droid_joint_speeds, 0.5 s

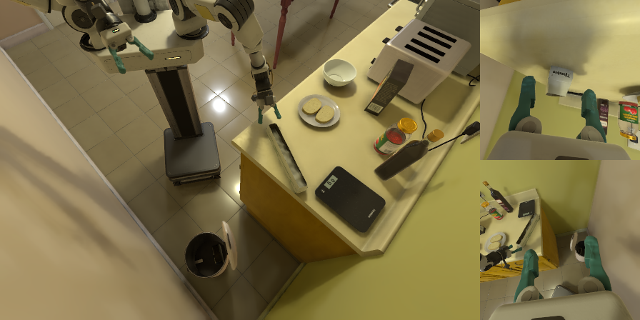R joints 75 53 124 147 76 -44 77, 376 17 1322, 73 45 -52, 55 -83 5, 72. L joints 26 66 -26 118 -43 -62 -158, 370 441 964, 72 10 -69, -14 99 -1, 72. Torso joints 852. Camera 938 191 1741, -45 10 -89, 19 98 1

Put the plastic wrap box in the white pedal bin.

[0.00, 0.00, 0.02, 0.00, 0.02, -0.01, -0.01, 0.00, -0.02, 0.18, 0.11, -0.36, 0.08, 0.20, 0.09, 0.00, -0.003]
